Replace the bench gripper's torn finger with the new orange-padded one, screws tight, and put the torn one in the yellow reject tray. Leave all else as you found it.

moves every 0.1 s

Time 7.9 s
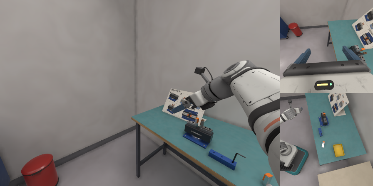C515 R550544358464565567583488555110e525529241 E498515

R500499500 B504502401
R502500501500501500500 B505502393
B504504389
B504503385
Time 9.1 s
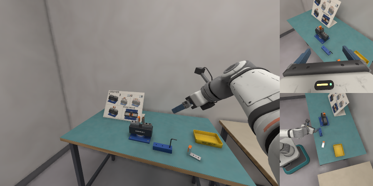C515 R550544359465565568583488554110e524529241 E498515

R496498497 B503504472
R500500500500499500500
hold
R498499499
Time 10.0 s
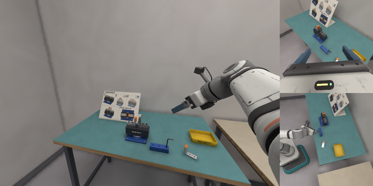C515 R550544359464565567583488555110e525529241 E498515

R500495500e500496500
R500490499e500489500
R500485501e500483500
R500479500e500480500
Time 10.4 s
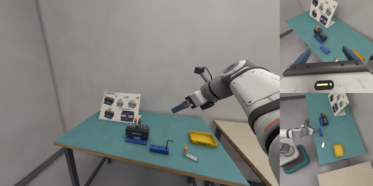C515 R550544359464565567583488555110e525529241 E498515

R500474500e501479501
R500474500e501479501
R500477500e500479501
R500479500e500479500
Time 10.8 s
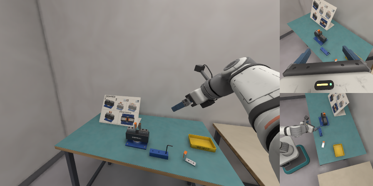C515 R550542358464565567583488555110e525529241 E498515

R500480500e500479500
R500479500e500479500
R500480500e500479500
R500480500e500479500
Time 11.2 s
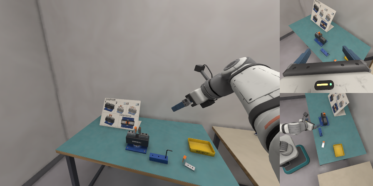C515 R550542359464565567583488555110e525529241 E498515

R500480500e500479500
R500480500e500479500
R500479500e500479500
R500478500e500479500
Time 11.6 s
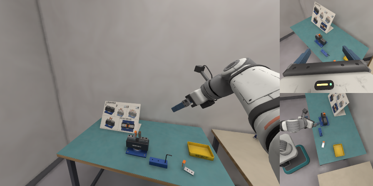C515 R550542359464565567583488555110e525529241 E498515

R500478500e500479500
R500480500e500479500
R500481500e500479500
R500484500e499479499
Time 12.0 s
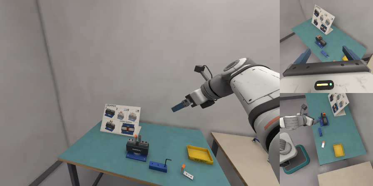C515 R550543358464565567583488555110e525529241 E498515

R500488500e499483499
hold
hold
R500499500
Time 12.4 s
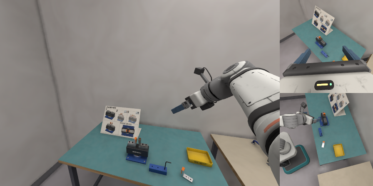C515 R550544358464565567583488555110e525529241 E498515

hold
hold
E500501
E492514
E478541
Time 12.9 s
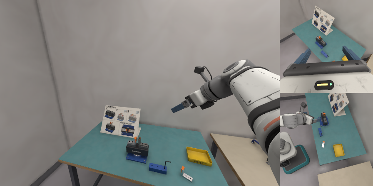C516 R549544359464565567582488556110e524528241 E497515

E462571
E452590
E453588
E466564
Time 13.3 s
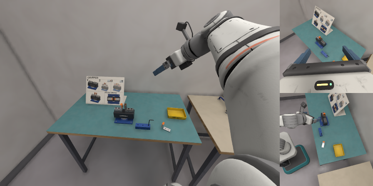C535 R525536367453565560571488569110e522521247 E487534

hold
hold
hold
hold
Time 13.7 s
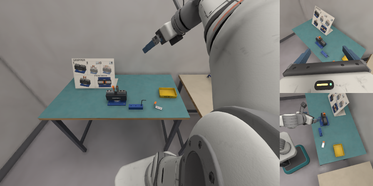C542 R516533370449565557567488574110e520518249 E483541

hold
hold
R500500500512485487500
R500500500523471474500
R500500500527465470500
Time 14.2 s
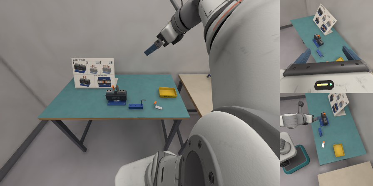C542 R516534370449565557545464582110e520518249 E483541

R500499500528465469500
R500500501528465469500
R500500500528464469500
R500500500527464469500
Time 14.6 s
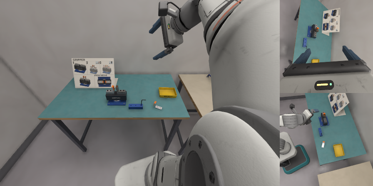C542 R516533370449565557477426564110e520518250 E483541

R500500500527465469500
R500500500528465469500
R500499500528465469500
R500499500528465469500
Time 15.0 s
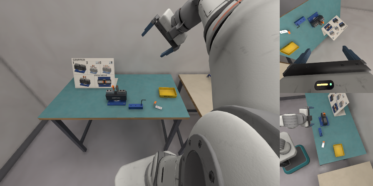C542 R516533370449565557424435506110e520518250 E483541

R500500500528465469500
R500500500527465469500
R500502500525466471460
R496510500513472479460
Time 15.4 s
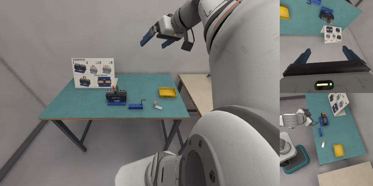C542 R516534370449565556418484445110e520518250 E483541

R493518499499480487460
R491522500492484491500
R491523500492485491460
R492523499493485491460
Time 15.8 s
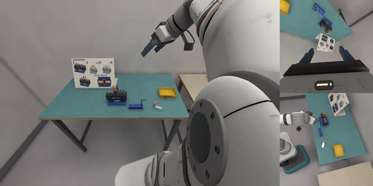C542 R512543369448576538434493425082e524517258 E483541

R492523499493485490460
R492523499493485490460
R492522500494485489462
R493521500495485489500
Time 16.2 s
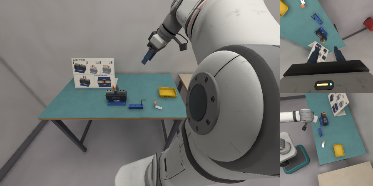C542 R509552369454587519452493412046e526516266 E483541

R493522500496485489500
R494522500496485489500
R494521500497485488500
R494521501498485488500
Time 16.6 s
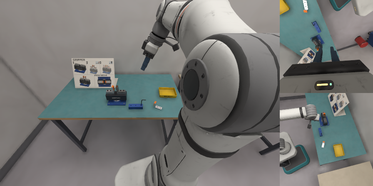C542 R506562369467594504472494404026e527515274 E483541

R494521501498485488500
R494522501499485488500
R494521502500485488500
R494521502500485488500
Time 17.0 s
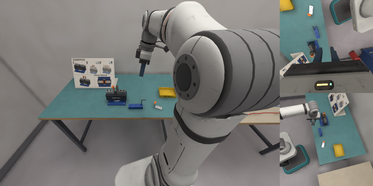C542 R504572370484599497494496400026e526516279 E483541

R495521503500485489500
R495521503501485489500
R494520503503485488500
R494520503504484488500
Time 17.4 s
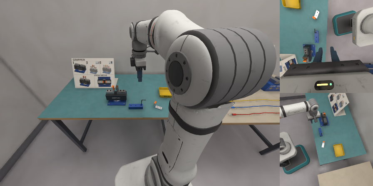C542 R501581371503600497516496401026e524516283 E483541

R494520504504485489500
R494520504504485489500
R493519505505485489500
R493519505506485489500
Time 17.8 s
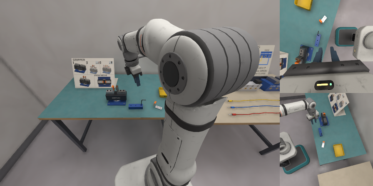C542 R499590373520598505538497408026e522516285 E483541

R493520505506485490500
R493520505506485491500
R493519505507485491500
R492519505508485491500
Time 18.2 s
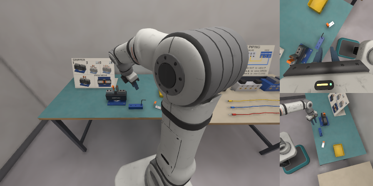C542 R496598375531593520558498418026e520516285 E483541

R491519506508485491500
R491519506509484492500
R491519506509484493500
R491518505510485493500
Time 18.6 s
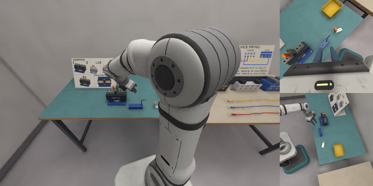C542 R492607378536585539575499434026e518516285 E483541

R490519505510485493500
R490519506510485494500
R490520506511485495500
R488523506510486496500
